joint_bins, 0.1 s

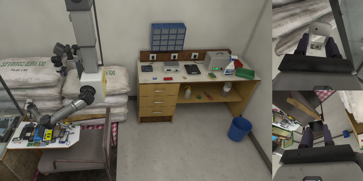R joints 97 59 -80 130 118 -96 105, 342 -219 1047, -23 13 -96, -51 -86 0, 30. L joints 64 21 -82 70 65 -12 -36, 701 -4 837, 61 -70 -37, 74 35 58, 50. Torso joints 265. Base. Camera -300 1356 2156, -5 -75 -66, -100 6 0

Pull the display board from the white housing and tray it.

128 128 128 128 128 128 128 76 135 128 119 124 131 113 121 108 128 128 128 128
